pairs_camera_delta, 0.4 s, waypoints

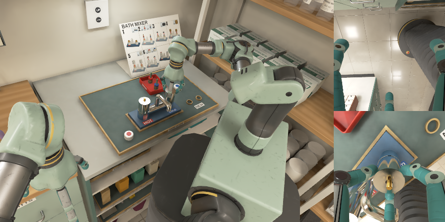R 17 -93 1095, -14 71 69, 75 53 -39, 45, tips 0 -32 146, 27 15 146, -26 15 146. L -251 193 541, -14 71 69, 42 -59 69, 142, tips 0 82 147, 71 -41 147, -71 -41 147. Base. Camera 818, 14 -71 -69

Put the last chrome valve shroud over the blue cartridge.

R: position x=+0 y=+3 z=+2 grip=-15 thumb thumb_x=+0 thumb_y=+16 thumb_z=-6 index index_x=-20 index_y=-13 index_z=-9 middle middle_x=+20 middle_y=-10 middle_z=-9 | L: position x=+0 y=+0 z=+0 rotation rx=+0.1 ry=+0.0 rz=+0.0 | base forward=+0 left=+0 turn_left=+0.0
